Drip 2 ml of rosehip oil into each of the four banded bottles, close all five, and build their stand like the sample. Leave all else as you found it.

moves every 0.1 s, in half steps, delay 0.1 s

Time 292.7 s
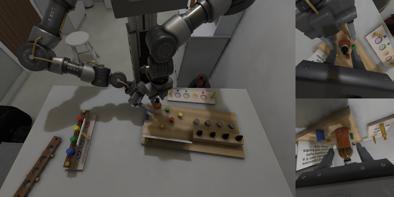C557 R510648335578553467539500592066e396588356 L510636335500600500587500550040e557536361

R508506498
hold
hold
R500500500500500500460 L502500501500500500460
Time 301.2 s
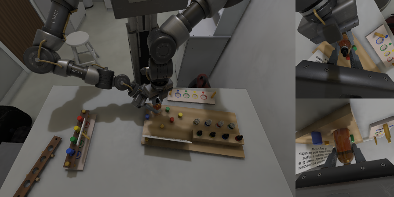C557 R513650334578553467540500592043e398590355 L510637335500600500587500550031e553531361

hold
hold
hold
hold
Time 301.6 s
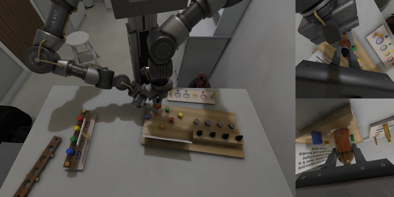C557 R513650334578553467540500592043e398590355 L510637335500600500587500549021e553531361

L500500500500484500500
L500500500500464500500
L500498500500436500500
L500498500499414502500
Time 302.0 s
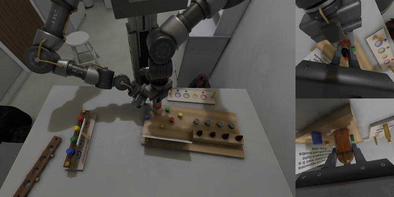C557 R513650334578553467539500592043e398590355 L510637335500600500580499560021e554532361

L500498500499398502500
L500498500500392500500
L500500500500390500500
L500500500500388500500
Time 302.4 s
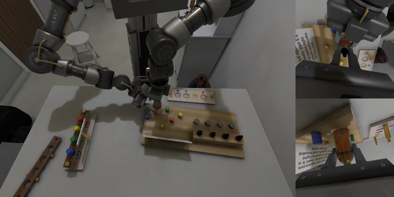C557 R513650334578553467539500592043e398590355 L510637335500600500522500598021e557538361

L500498500500390500500
L502498501500390500500
L502500501500390500500e504514500
L500498500500390500500e496492500
